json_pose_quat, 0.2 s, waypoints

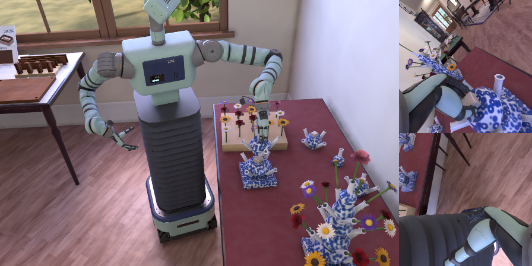R 125 -201 817, -33 92 -23, 54 -2 -84, 81, tips 13 -10 103, 18 89 104, 3 90 105. L 468 325 936, 0 0 -100, -99 17 0, 22, tips 13 -21 105, 20 -56 106, 4 -56 105. Base. Camera 1444 -171 1781, -78 18 -60, 27 96 -6
{"right": {"position": [0.125, -0.201, 0.817], "rotation": [0.618, -0.711, -0.332, -0.058], "gripper": 0.081, "thumb": [0.013, -0.010, 0.103], "index": [0.018, 0.089, 0.104], "middle": [0.003, 0.090, 0.105]}, "left": {"position": [0.468, 0.325, 0.936], "rotation": [0.001, 0.644, -0.765, -0.002], "gripper": 0.022, "thumb": [0.013, -0.021, 0.105], "index": [0.020, -0.056, 0.106], "middle": [0.004, -0.056, 0.105]}, "base": [0.000, 0.000, 0.000]}

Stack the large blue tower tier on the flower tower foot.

{"right": {"position": [0.125, -0.202, 0.817], "rotation": [0.621, -0.708, -0.333, -0.059]}, "left": {"position": [0.469, 0.318, 0.920], "rotation": [0.000, 0.628, -0.778, 0.001], "gripper": 0.008, "thumb": [0.016, -0.052, 0.092], "index": [0.018, -0.039, 0.100], "middle": [0.004, -0.042, 0.099]}}
